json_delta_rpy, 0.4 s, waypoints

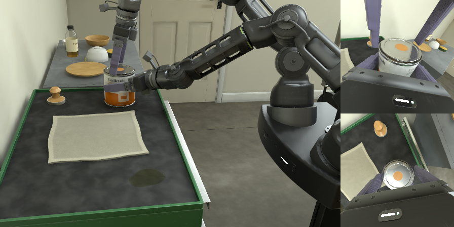R 629 -332 1095, 20 -5 -98, -23 -97 0, 110. L 623 -332 1028, 68 -65 -34, -69 -73 0, 106. Camera 675 813 1489, -18 -87 -45, -98 18 5

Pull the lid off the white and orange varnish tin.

{"right": {"position": {"x": 0.4, "y": -0.3, "z": -3.5}, "rotation": {"roll": 0.0, "pitch": 0.1, "yaw": 0.0}, "grip": 0.64}, "left": {"position": {"x": 0.0, "y": -0.1, "z": -0.2}, "rotation": {"roll": 0.2, "pitch": 0.2, "yaw": 0.0}, "grip": 0.87}}
